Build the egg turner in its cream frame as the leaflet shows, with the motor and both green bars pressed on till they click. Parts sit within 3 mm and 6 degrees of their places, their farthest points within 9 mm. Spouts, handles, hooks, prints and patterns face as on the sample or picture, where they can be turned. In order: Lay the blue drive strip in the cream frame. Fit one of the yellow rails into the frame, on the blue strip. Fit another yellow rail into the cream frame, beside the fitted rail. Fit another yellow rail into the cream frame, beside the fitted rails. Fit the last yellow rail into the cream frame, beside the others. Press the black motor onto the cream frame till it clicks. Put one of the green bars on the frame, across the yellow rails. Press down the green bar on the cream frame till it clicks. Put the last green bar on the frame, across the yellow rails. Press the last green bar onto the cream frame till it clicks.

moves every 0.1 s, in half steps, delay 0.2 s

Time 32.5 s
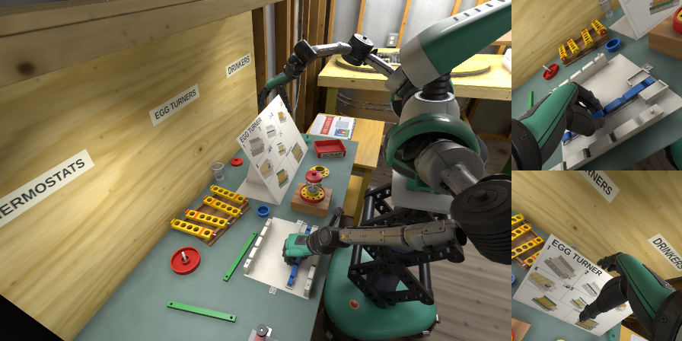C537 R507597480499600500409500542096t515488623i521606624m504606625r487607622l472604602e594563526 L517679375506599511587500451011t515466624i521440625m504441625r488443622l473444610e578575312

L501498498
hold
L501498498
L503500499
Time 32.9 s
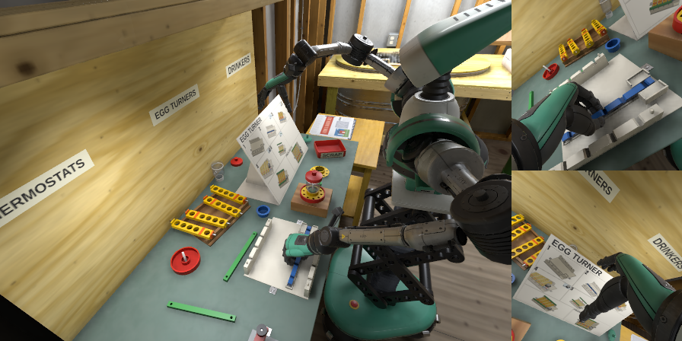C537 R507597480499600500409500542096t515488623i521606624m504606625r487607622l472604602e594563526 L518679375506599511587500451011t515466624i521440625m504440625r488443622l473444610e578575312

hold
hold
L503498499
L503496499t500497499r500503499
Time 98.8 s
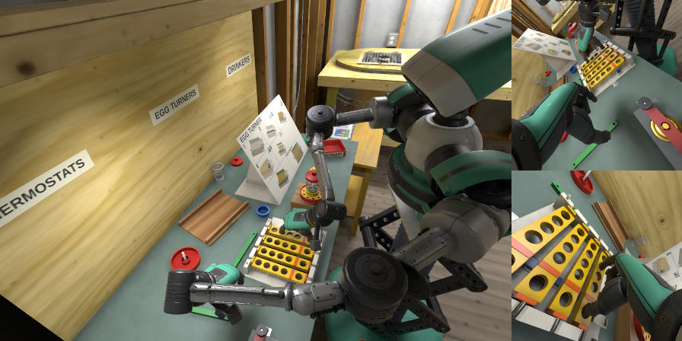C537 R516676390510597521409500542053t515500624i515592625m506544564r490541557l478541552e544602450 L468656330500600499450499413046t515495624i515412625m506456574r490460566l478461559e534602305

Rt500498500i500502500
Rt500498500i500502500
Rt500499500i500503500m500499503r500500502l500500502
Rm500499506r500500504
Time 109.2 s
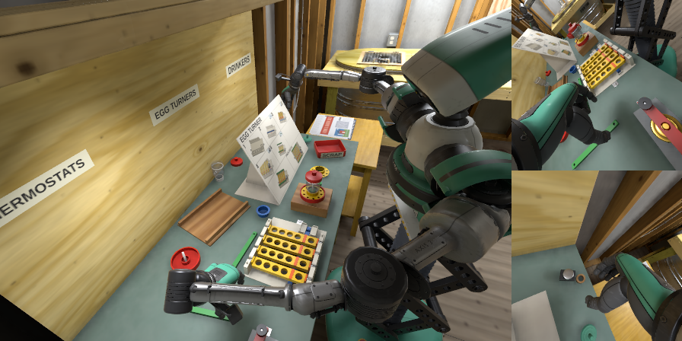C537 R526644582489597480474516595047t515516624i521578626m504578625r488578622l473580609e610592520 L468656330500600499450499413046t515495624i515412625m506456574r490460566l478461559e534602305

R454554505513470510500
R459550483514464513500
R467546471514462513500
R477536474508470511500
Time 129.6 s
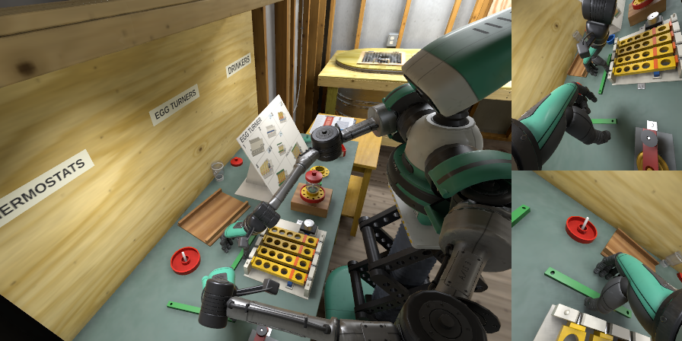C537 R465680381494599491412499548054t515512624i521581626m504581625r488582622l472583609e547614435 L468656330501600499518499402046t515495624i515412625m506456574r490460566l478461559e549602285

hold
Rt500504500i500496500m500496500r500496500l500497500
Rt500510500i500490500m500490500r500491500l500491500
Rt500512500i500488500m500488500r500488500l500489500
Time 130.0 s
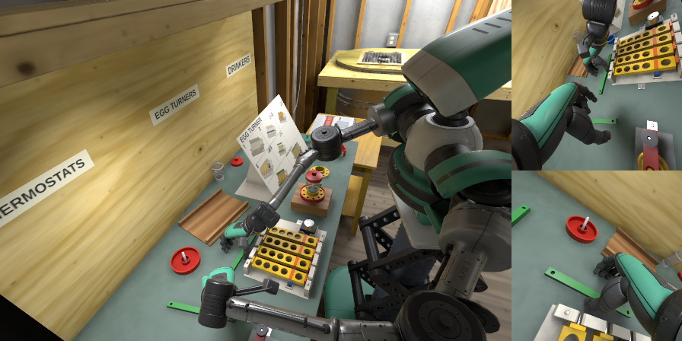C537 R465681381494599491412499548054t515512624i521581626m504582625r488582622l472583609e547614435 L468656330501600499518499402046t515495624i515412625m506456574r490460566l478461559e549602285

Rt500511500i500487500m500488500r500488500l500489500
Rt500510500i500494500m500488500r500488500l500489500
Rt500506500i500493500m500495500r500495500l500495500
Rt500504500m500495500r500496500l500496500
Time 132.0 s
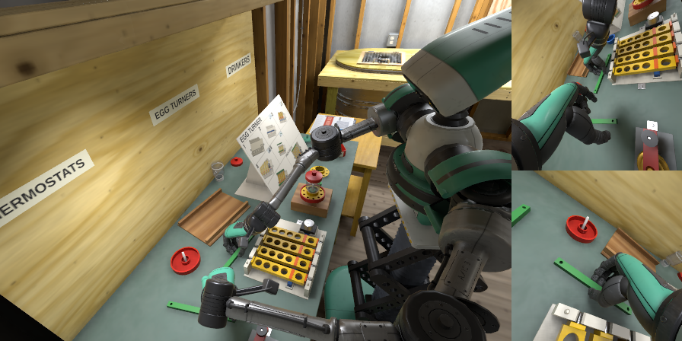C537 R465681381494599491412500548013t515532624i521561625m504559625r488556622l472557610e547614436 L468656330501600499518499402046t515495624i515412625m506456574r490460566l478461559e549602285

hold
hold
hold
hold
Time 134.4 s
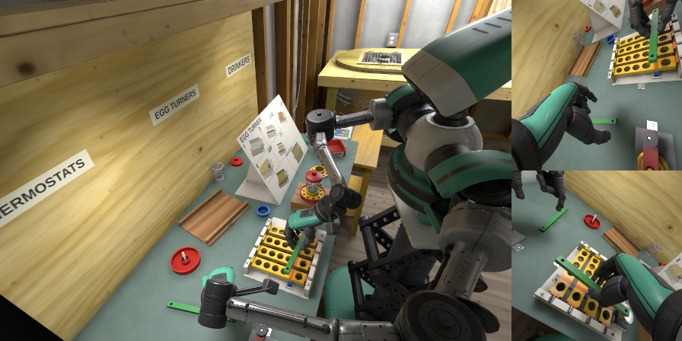C537 R517659368494599489406498535012t516532624i521560625m504558625r488557621l472556610e544606450 L468656330501600499518499402046t515495624i515412625m506456574r490460566l478461559e549602285

R522516495e505526494
R507510499
hold
hold
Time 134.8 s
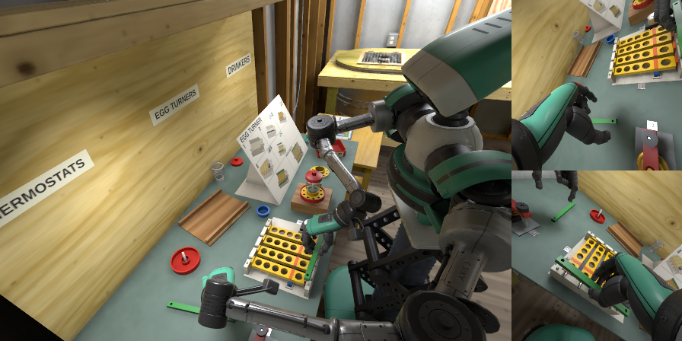C537 R527663365496599489405499532012t516532624i521560625m504558625r488557621l472556610e545610448 L468656330501600499518499402046t515495624i515412625m506456574r490460566l478461559e549602285

hold
Rt499503500m500498499
hold
hold
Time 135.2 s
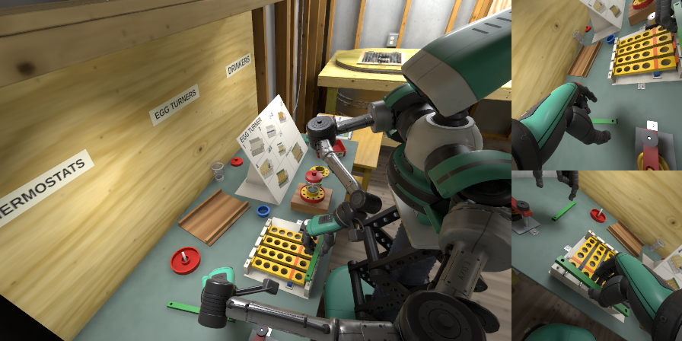C537 R528663365496599489405500532012t516532624i521560625m504558625r488557621l472556610e545610448 L468656330501600499518499402046t515495624i515412625m506456574r490460566l478461559e549602285

hold
Rt499505499m501497499l500499500
hold
R501502498502498501500
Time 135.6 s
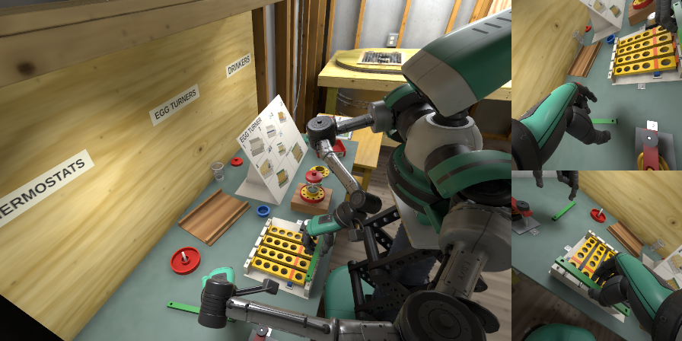C537 R528663365496599489405500532012t515532625i521560625m504558625r488557621l472556610e545610448 L468656330501600499518499402046t515495624i515412625m506456574r490460566l478461559e549602285

R501504498503498499500
R499506497505498498500
R497510496505496498500
R497510496507496499500e502508492
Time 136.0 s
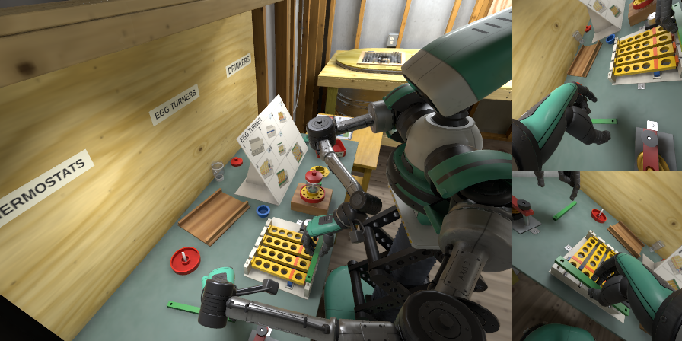C537 R528664365496599490405499531012t515532625i521560625m504558625r488557621l472555610e545610447 L468656330501600499518499402046t515495624i515412625m506456574r490460566l478461559e549602285

R499510497505496498500e503516493
R501510498503498499500e506520496
R500512500e506522501
R500512500e504516500
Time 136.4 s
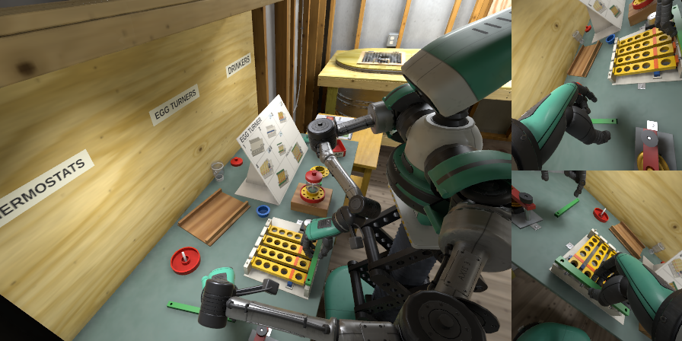C537 R527666365498600494404499529012t515532625i521560625m504558625r488557621l472555610e545612445 L468656330501600499518499402046t515495624i515412625m506456574r490460566l478461559e549602285

R500512500
R500508500
R500508500
hold
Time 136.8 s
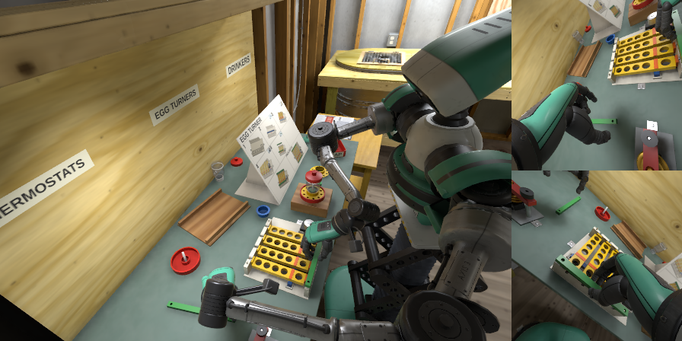C537 R527668365498600494404499529012t515532625i521560625m504558625r488557621l472555610e546615445 L468656330501600499518499402046t515495624i515412625m506456574r490460566l478461559e549602285

R500498500
hold
hold
Rt500504499i500499500
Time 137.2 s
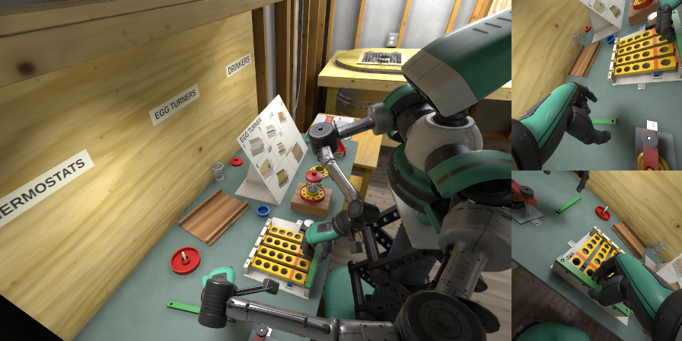C537 R527669365498600494404499529012t515532625i521560625m504558625r488557621l472555610e546615445 L468656330501600499518499402046t515495624i515412625m506456574r490460566l478461559e549602285

hold
hold
R502506501e504510502
R502512501t501510497i500496499m500496498e506518501
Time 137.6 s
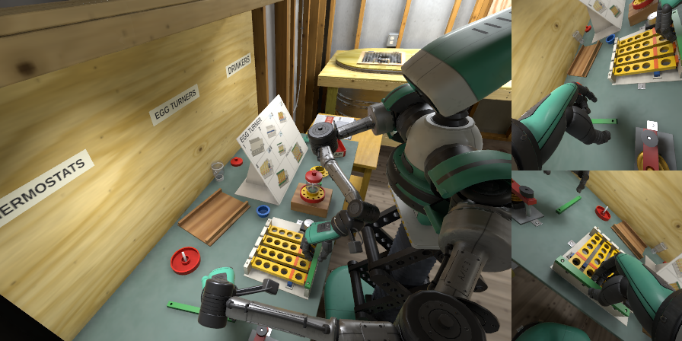C537 R527669365498600494404499529012t515532625i521561625m504558625r488557621l472555610e546615445 L468656330501600499518499402046t515495624i515412625m506456574r490460566l478461559e549602285

Rt502518493i500491497m500494497r500498499e504516500
R500508500t503524490i500488496m500492496
R500506500t502523491
hold
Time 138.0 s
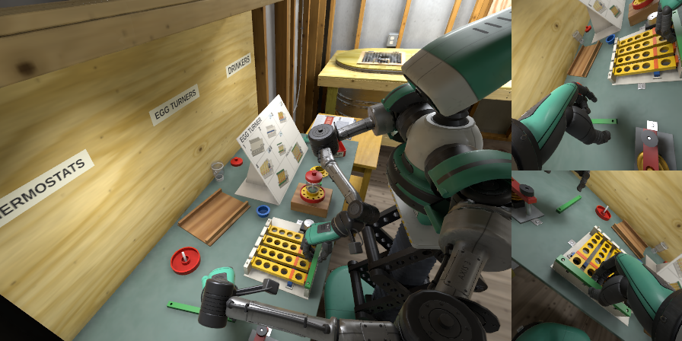C537 R527670365497600494404499529010t516534624i521560625m504558625r488557621l472555610e547617445 L468656330501600499518499402046t515495624i515412625m506456574r490460566l478461559e549602285

R500506500t502524491i499488496m500491497
R500512500t503527488i499486495m500491496r500498499
R500518500
R502520501m501491496
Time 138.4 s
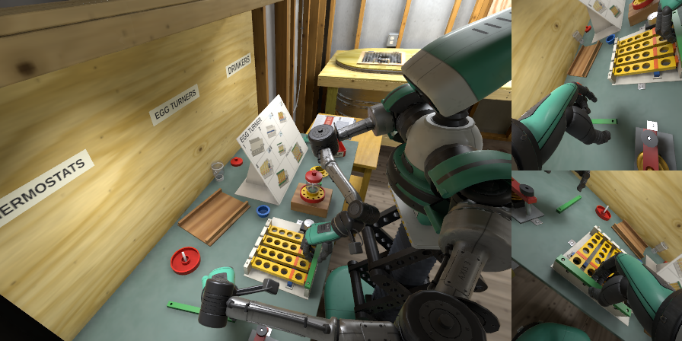C537 R527670365497600494404499529009t516534624i521559625m504557625r488556621l472555610e547618445 L468656330501600499518499402046t515495624i515412625m506456574r490460566l478461559e549602285

hold
Rm501492497
R500518500
hold
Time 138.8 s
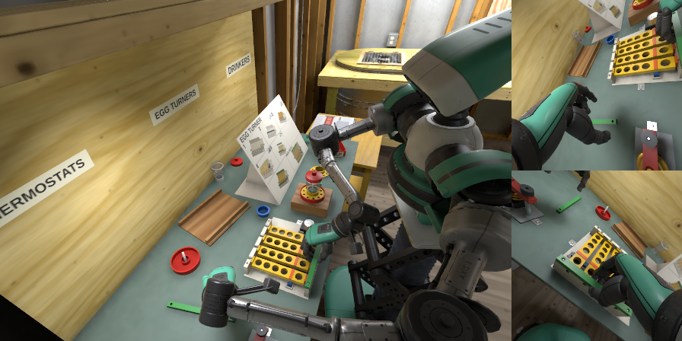C537 R527670364497600494404499529009t516535623i521559625m504557624r487556621l472555610e547618445 L468656330501600499518499402046t515495624i515412625m506456574r490460566l478461559e549602285

R500522500
R500530500e509522500
R500532500e511526501
hold
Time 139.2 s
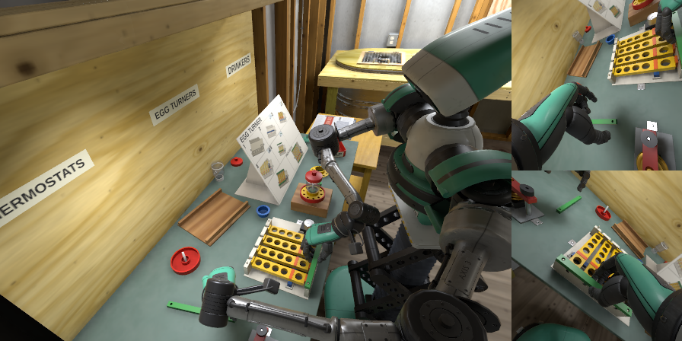C537 R527670364497600494404499529009t516535623i521559625m504557624r487556621l472555610e547618445 L468656330501600499518499402046t515495624i515412625m506456574r490460566l478461559e549602285

hold
hold
hold
R502534501
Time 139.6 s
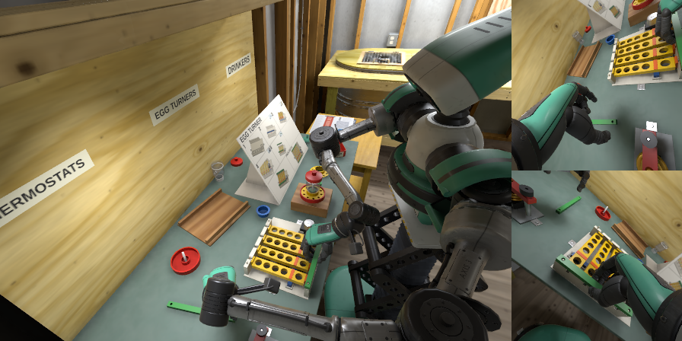C537 R527671365496600493404498529009t516534623i521559624m504557624r487556620l472555610e548620446 L468656330501600499518499402046t515495624i515412625m506456574r490460566l478461559e549602285

R502538501
hold
R502538501
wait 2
R501520498
R501504498t501521492i499490497m501494498
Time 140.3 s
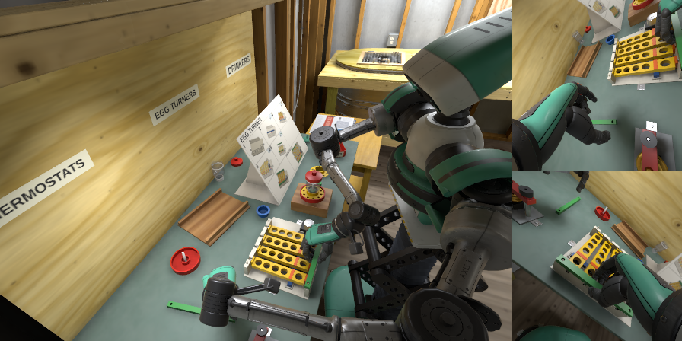C537 R527671365495600493404497529009t516534623i521558624m504557624r487555620l472555610e548620446 L469656330501600499518499402046t515495624i515412625m506456574r490460566l478461559e549602285

R501502498t500507498i500496499m500498499r500499500
Rt500499500i500500499m500500499r500501500l500501500
Rt500499500i500501500m500501500l500502500
Rt500499500i500501500m500502500r500502500l500503500
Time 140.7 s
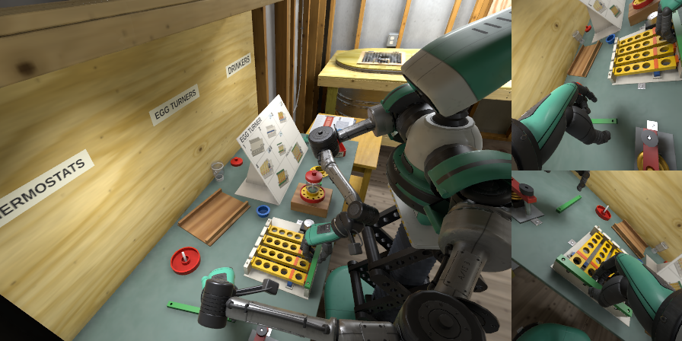C537 R527671364497600494404499529010t516533624i521559625m504557625r487556621l472555610e548619445 L468656330501600499518499402046t515495624i515412625m506456574r490460566l478461559e549602285

Rt500498500i500502500m500502500r500503500l500503500
Rt500497500i500503500m500503500r500504500l500503500
Ri500503500
Ri500504500
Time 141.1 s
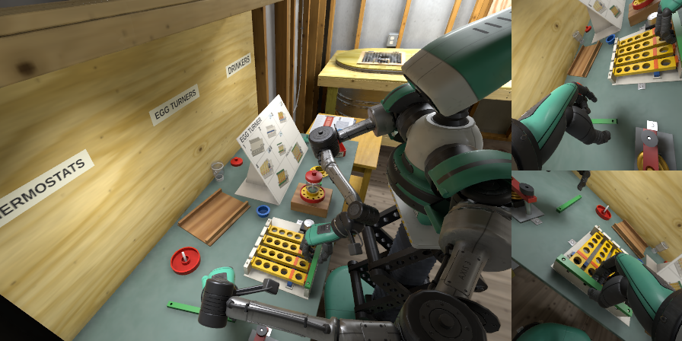C537 R527671364497600494404499529015t516531624i521561624m504560624r487558621l472559610e548619445 L468656330501600499518499402046t515495624i515412625m506456574r490460566l478461559e549602285

hold
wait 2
R499494502i501502501
R499484502
R500476500m500502500r500502500l500502500
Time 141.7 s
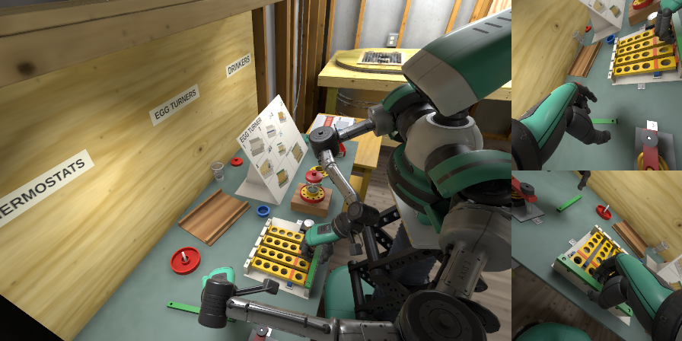C537 R527671364497600494404499529019t516529624i521563624m504562625r487561621l472560610e548619445 L468656330501600499518499402046t515495624i515412625m506456574r490460566l478461559e549602285

R502474501503500499500t499502501i499501501m500498501r500499501l501496500
R506482501t499504501i499498501m500496501r500497501l501494500
R508490502505500498500t499505500
R508496502506502496500t500506500i500495500m500494500r500495500l500496500
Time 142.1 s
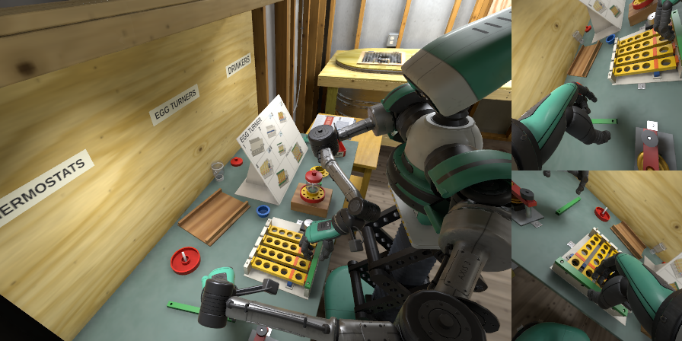C537 R527667365498600495404499529020t516529624i522565625m504562625r487562621l472560610e547618445 L468656330501600499518499402046t515495624i515412625m506456574r490460566l478461559e549602285

R508498502505502498500t500506500i500495500m500494500r500495500
R505500503504500500500i500495500m500494500r500495500
Rt500505500i500495500m500495500r500495500
Rt500505500i500494500
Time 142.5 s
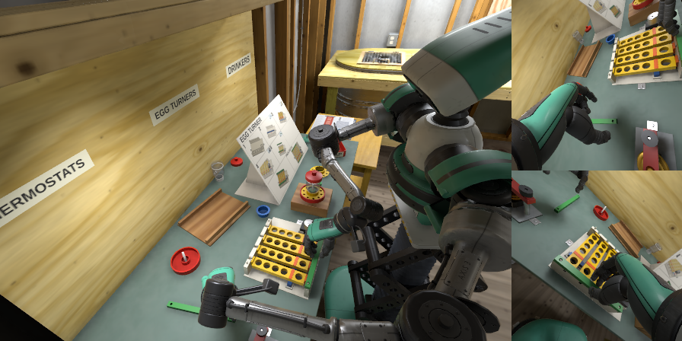C537 R529666365499600499404500530008t515535625i521561625m504555626r487556622l472554610e547617444 L468656330501600499518499402046t515495624i515412625m506456574r490460566l478461559e549602285

Rt500505500i500494500
Ri500494500
R500504500t500508497i500496498m500498498
R500510500t501513495i499493497m501497498
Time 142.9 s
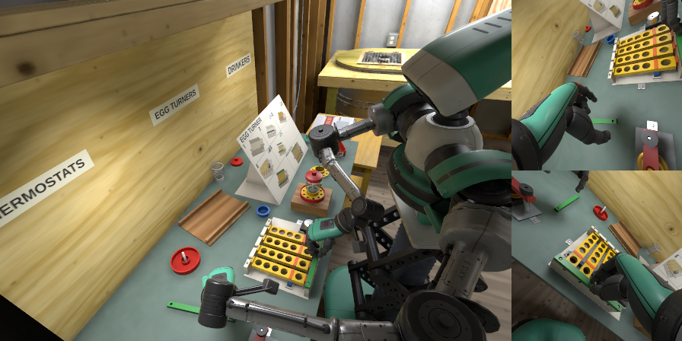C537 R529666365499600500404499529000t515541625i521555626m504551626r487551622l472553610e547617443 L468656330501600499518499402046t515495624i515412625m506456574r490460566l478461559e549602285

R500512500t501514495m501497498
R502512501t501510497i500494498
R502500501t501503499i500498499m500499500
hold
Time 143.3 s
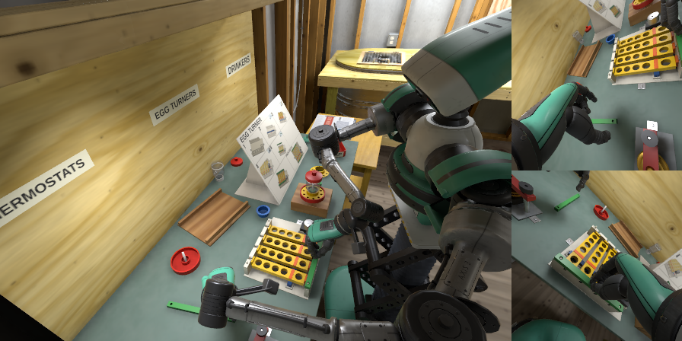C537 R529667365499600500404499529000t515544624i521553625m504550625r487551622l472553610e547617443 L468656330501600499518499402046t515495624i515412625m506456574r490460566l478461559e549602285

Ri500498499
hold
hold
hold
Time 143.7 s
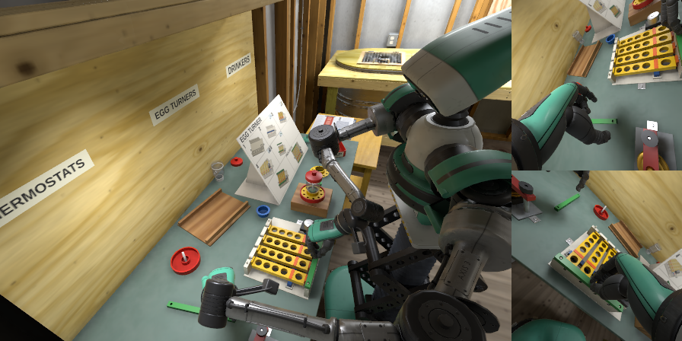C537 R529667365499600500404499529000t515544624i521554625m504550625r487551622l472553610e547617443 L468656330501600499518499402046t515495624i515412625m506456574r490460566l478461559e549602285

R501506498
R501510498
R503512499t500503499
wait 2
R503516499
R503522499
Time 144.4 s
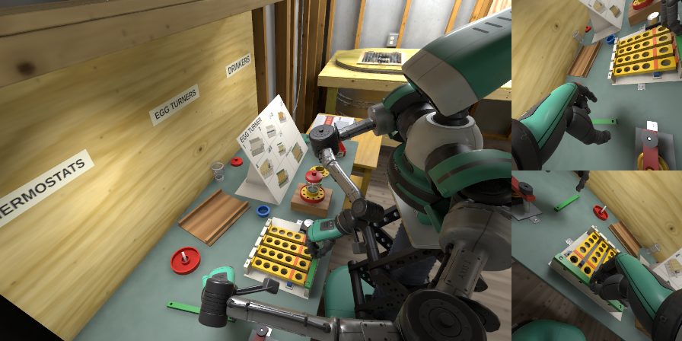C537 R529667365498600499404499529000t515543624i521553625m504550625r487551622l472553610e547617443 L468656330501600499518499402046t515495624i515412625m506456574r490460566l478461559e549602285

R503522499
R503522499i500499500
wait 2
R503526499
R504530500
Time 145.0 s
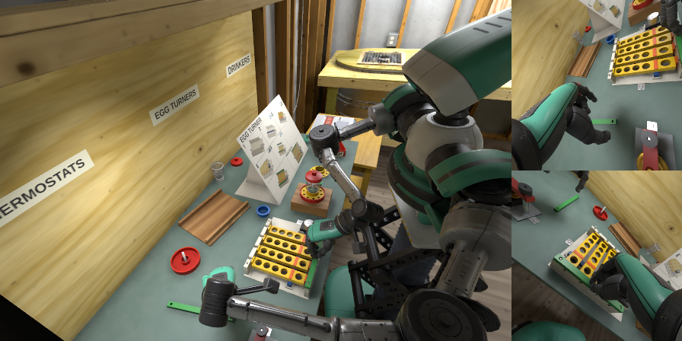C537 R529667365498600499404498529000t515543624i521552625m504549624r487551622l472553610e547617443 L468656330501600499518499402046t515495624i515412625m506456574r490460566l478461559e549602285

R504532500t501509497i500498499m500499500
R505530498t502520491i499492496m500497498
Rt504529485i499487494m500494497
Rm501492497r500496500l500496500
R505526498t504529485i498486494m501492497
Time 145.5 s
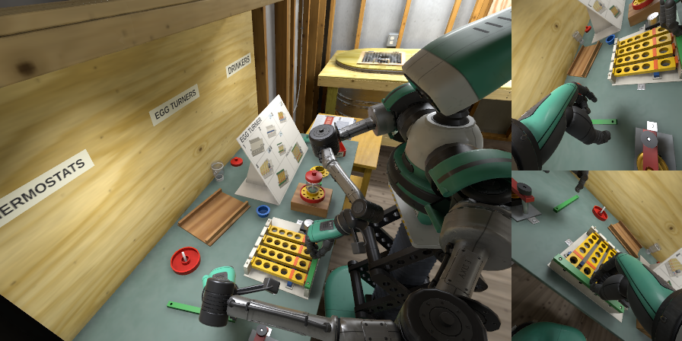C537 R528667366497600499405498530000t515543624i521552624m504548624r487551622l472553610e547617444 L468656330501600499518499402046t515495624i515412625m506456574r490460566l478461559e549602285

R502506496t503529486i497487495
R502490496t503528487
R500486500t503526487m500496497r500503500l500503499
Rt502517492i497489495m500498498r500504500
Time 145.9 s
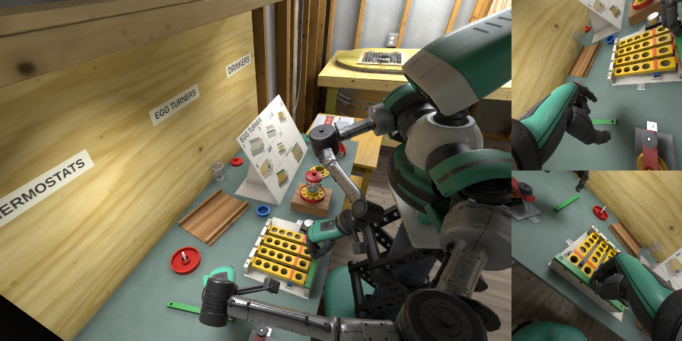C537 R529667365498600499404498529000t515547623i522552625m505546624r487547622l472550610e547617443 L468656330501600499518499402046t515495624i515412625m506456574r490460566l478461559e549602285

Rt502514493i496490496m500499498l500503500
Rt502518491i496488495m500497498
Rt503523488i497484493m500495497
Rt504524487i499483492
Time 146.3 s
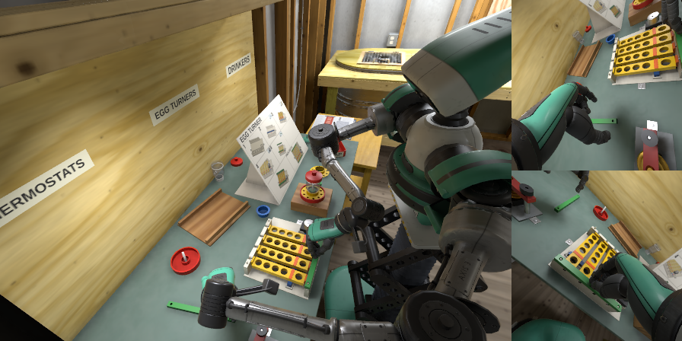C537 R529665365499600500404499529000t515548623i522554626m504547624r487551622l472552609e547616443 L468656330501600499518499402046t515495624i515412625m506456574r490460566l478461559e549602285

Rt504523487 Li500498500m500500501
Rt504522488i500484493m500496498 Lt500504500i501494500m499499513r500501505l501500502
Rt503520488i496487494 Lt500511500i503489500m498485535r499497528l502504514
Rm501496498 Lt500515499i505489500m498454547r497469552l498488540
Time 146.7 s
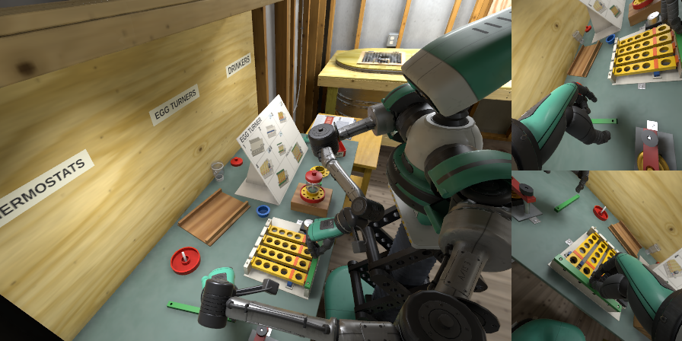C537 R529665365499600500404499529000t515550622i524552625m504547624r487551622l472553609e547616443 L468656330501600499518499402046t515495624i515412626m506456575r490460566l478461559e549602285

Rt503513491i497491496 Lt500513498i505489498m499442535r498444549l493456546
Rt503512492 Li503493499m500454514r499438525l492436527
Rt502511492i499491497 Lm500478501r500466504l495453505
Lt500501500m500492499r500484497l500479495
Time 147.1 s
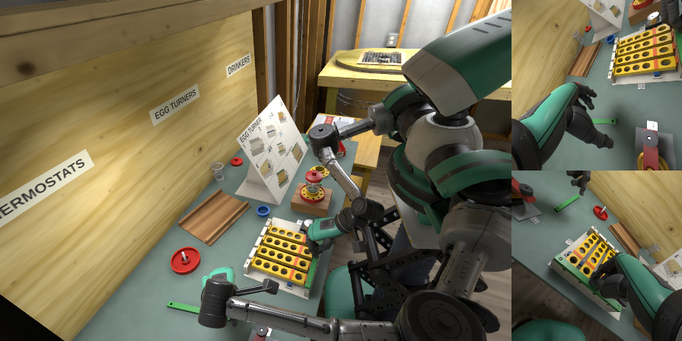C537 R529665365499600500404499529000t514557618i523549624m503547624r487551622l472553609e547616443 L468656330501600499518499402086t515509624i520399625m504417624r488433618l477450600e549602285

Rt501511492 Lr500494498l500491496
Rt500506496i497497499m500497499 Lr500495499
Rt498498501i498502501m500499500 Ll500495497
Rt498490504i499505502m500501501
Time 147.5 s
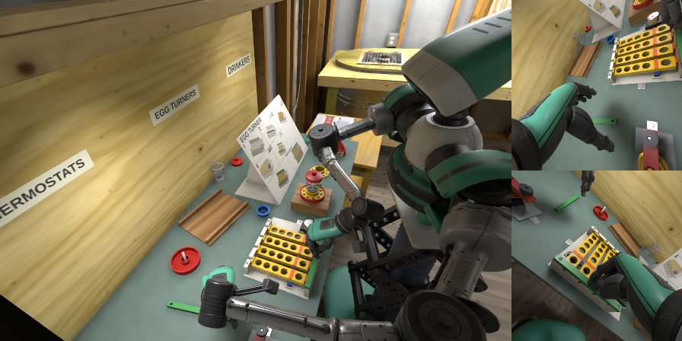C537 R529665365499600500404499529000t515558616i525546623m504547624r487551622l472553609e547616443 L468656330501600499518499402096t515512623i521394624m504394625r488395622l472401605e549602285

Rt498487505i500506502m500502501
R500496500 L500500500500498500500t500492501i500507501m500505500r500505500l499503502
R500486500t497489504m500502501 L497500501500490500500t500486501i500513501m500510500r500510500l499507504
R500468500t497489504 L492500503500476500500t500485501i500514501m500513501r500512500l500511505
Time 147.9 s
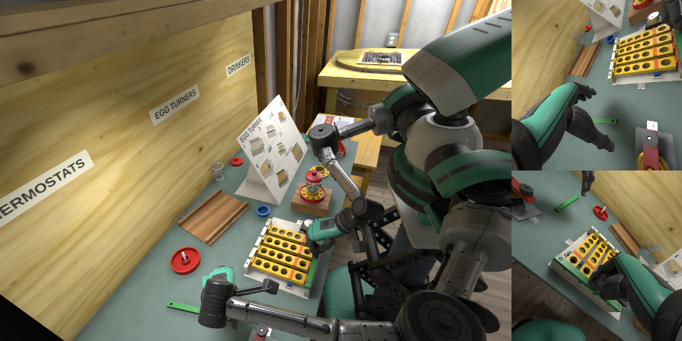C537 R529665365499600500404499529000t514556617i524550625m503547624r487551622l472553609e547616443 L468656330501600499518499402096t515512623i521394624m504394625r488393621l473399604e549602285

R500444500i501504502e489460499 L485500504501460498500t500487500i500512500m500513500r500512500l500510504
R500422500e483426499 L479500503501442498500t500487500i500511500m500512500r500513500l500510502
R500404500t496489503i502504501e484398497 L473500505501428498500t500487500i500511500m500512500r500512500l500512500
R500392500t496489503e491384500 L471502506503420499500t500487500i500511500m500512500r500512500l500510500
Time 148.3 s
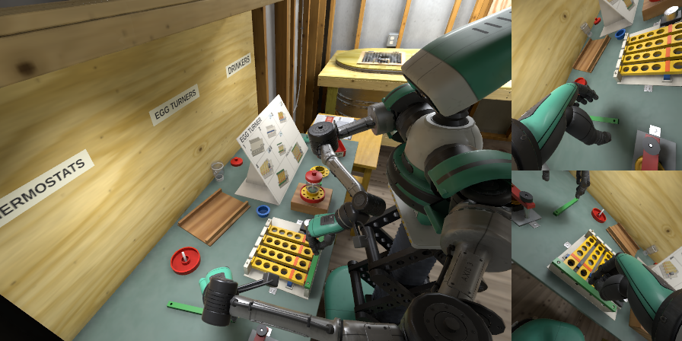C537 R529659365499600500404499529000t514555617i524551625m504547624r487551622l472553609e546612443 L466656330502600500534499406072t515496624i521410626m504407626r488406621l472409609e550602284

R500386500t496489503e501378498 L470502508503416499500t500489500i500512500m500512500r500512500l500510499
R499390502e510380502 L470500508503414499500t500491500i500511500m500512500r500512500l500505500
R499402502t495489503e516394503 L471502510504416500500t500498500i500506500m500505500r500506500l500505500e499494502
R499418502e521412503 L469502510504416500500t500498500i500503500m500505500r500505500l500504500e482496516
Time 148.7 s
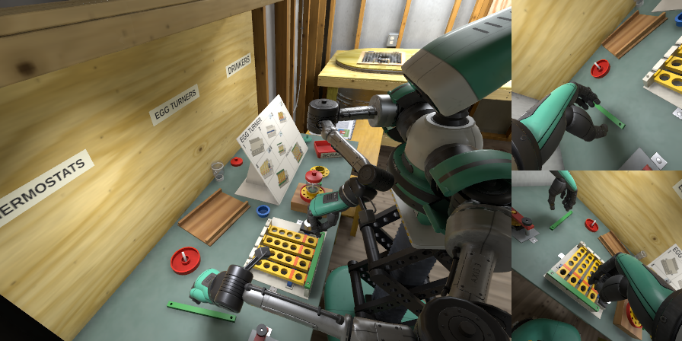C537 R529638365499600500404499529000t515554616i524550625m504547624r487551622l472553609e544589443 L460657331503600502579499438042t515480624i521425626m504422625r488422621l472423609e553599281

R500442500i502504501e517438501 L469504510503414499500i500503500m500501500r500503500l500503500e470498526
R500466500e513464502 L469502510502414501500t500501500i500501500r500501500l500501500e460500537
R500486500i500501500e504486500 L470504508502414501500t500499500i500501500m500501500r500501500e457504544
Ri499499500 L468500507502414501500t500498500i500499500m500502500e452504555
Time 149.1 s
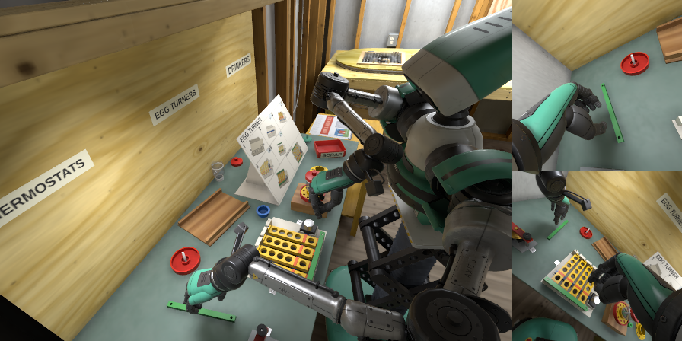C537 R529620365499600500404499529000t515552616i526554626m504545623r487551622l472553609e547570444 L454657333501600507600499495031t515476624i521432626m504430625r488430621l472429609e549598284

Rt494486504i498500500m499505502 L470502508502414501500e446504567
Rt494483504i498498500 L472504509499414502500e444506580
Rt494483504 L473510509499418502500e447510588
Rt495487503i499498500 L479522508499426502500e453516590
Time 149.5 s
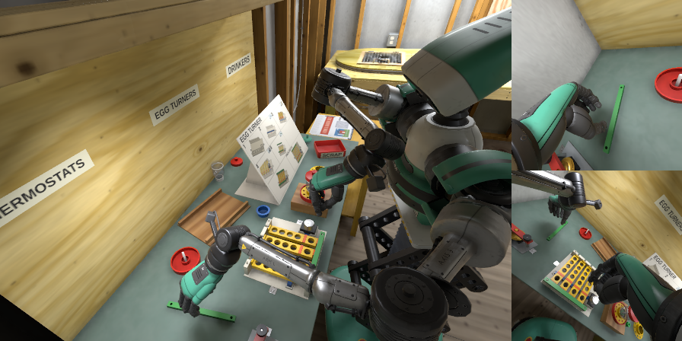C537 R529619365499600500404499529000t515550617i526555626m504546623r487551622l472553609e548569444 L447658335496600508585499553029t515475624i521432626m504431625r488431621l472429609e540599295

R500500500t500494502i499498500 L484538506500438500500
Ri498498499m501500500 L491550505500450500500
Rt503497501i498497499 L497558501500462500500
Rt503509497i498492497m501497498 L500556500497474501500
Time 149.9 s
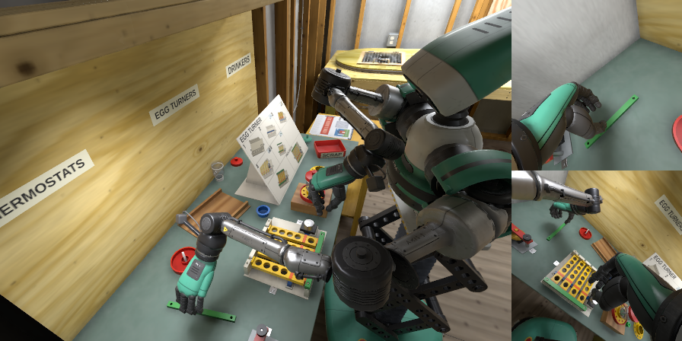C537 R529619365499600500404499529004t510533621i524553627m503550625r487551622l472553609e548569444 L442663336491599505546499589028t515475624i521432626m504432625r488431621l472429609e531602312

Rt504521493i498487495m501494497 L500542500497484501500
Rt504525490i498486493m501493496 L502526501500492500500
Rt503517493i498491495
Rt503507498i500495498m500497499
